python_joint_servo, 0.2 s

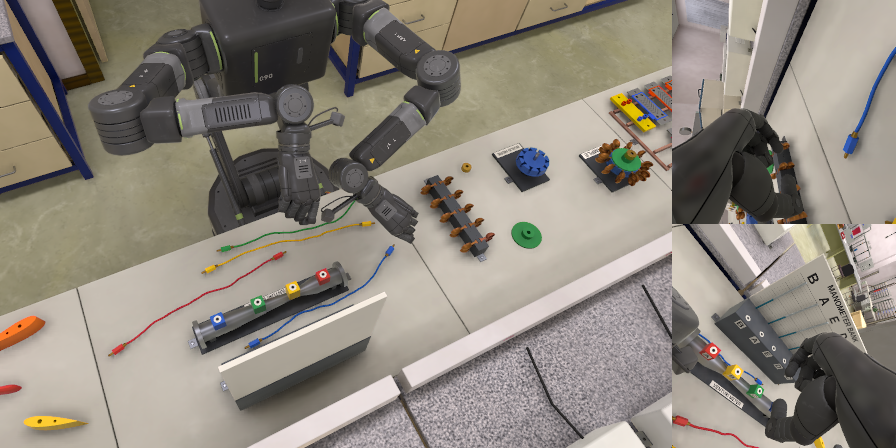R joints 123 34 -94 110 -110 97 -115, 519 -157 269, 1 -34 -94, 100 0 1, 17, tips 17 24 107, 17 68 108, 6 44 75, -10 40 66, -21 39 60. L joints 106 11 -110 88 55 -101 75, 568 113 98, -7 59 -81, -99 -16 -3, 17, tips 17 -24 106, 17 -68 108, 6 -44 74, -10 -40 66, -21 -39 60. Torso joints 186. Base. Camera 1003 -374 1120, -43 29 -86, 46 89 7
right.servo_j([2.153, 0.601, -1.648, 1.916, -1.920, 1.696, -2.012])
right.gripper.move(0.017)
right.move_thumb(0.017, 0.024, 0.107)
right.move_index(0.017, 0.068, 0.108)
right.move_middle(0.006, 0.044, 0.075)
right.move_ring(-0.010, 0.040, 0.066)
right.move_little(-0.021, 0.039, 0.060)
left.servo_j([1.847, 0.192, -1.922, 1.538, 0.957, -1.756, 1.317])
left.gripper.move(0.017)
left.move_thumb(0.017, -0.024, 0.106)
left.move_index(0.017, -0.068, 0.108)
left.move_middle(0.006, -0.044, 0.074)
left.move_ring(-0.010, -0.040, 0.066)
left.move_little(-0.021, -0.039, 0.060)
torso.move(0.186)
base.move(0.000, 0.000, 0.000)

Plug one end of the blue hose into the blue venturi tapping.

right.servo_j([2.149, 0.637, -1.673, 1.907, -1.957, 1.681, -2.068])
right.gripper.move(0.015)
right.move_thumb(0.017, 0.026, 0.107)
right.move_index(0.017, 0.067, 0.108)
left.servo_j([1.815, 0.120, -1.955, 1.452, 0.946, -1.748, 1.312])
left.gripper.move(0.014)
left.move_thumb(0.017, -0.027, 0.106)
left.move_index(0.017, -0.067, 0.108)
